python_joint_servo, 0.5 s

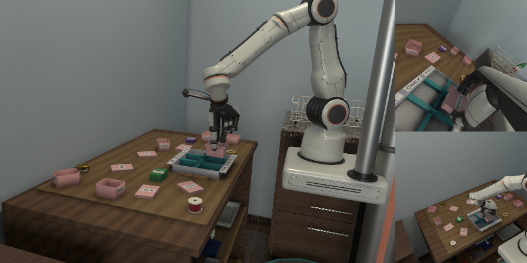R joints -29 8 123 -58 86 110, 448 74 115, -2 0 -100, 1 -100 0, 55, tips 21 27 177, 33 103 178, 8 103 178, -15 61 79, -32 60 72. Torso joints 502. Base. Camera 154 1229 459, 30 -92 -25, -95 -32 4
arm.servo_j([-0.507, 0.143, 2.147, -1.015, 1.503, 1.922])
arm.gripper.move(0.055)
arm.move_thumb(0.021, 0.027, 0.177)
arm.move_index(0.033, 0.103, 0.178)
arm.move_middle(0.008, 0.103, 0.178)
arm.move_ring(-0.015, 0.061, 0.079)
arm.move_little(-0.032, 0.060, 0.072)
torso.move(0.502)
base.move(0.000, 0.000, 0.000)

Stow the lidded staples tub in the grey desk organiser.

arm.servo_j([-0.513, 0.247, 2.153, -1.007, 1.413, 2.020])
arm.gripper.move(0.039)
arm.move_thumb(0.022, 0.042, 0.175)
arm.move_index(0.033, 0.096, 0.177)
arm.move_middle(0.008, 0.095, 0.176)
arm.move_little(-0.031, 0.059, 0.073)
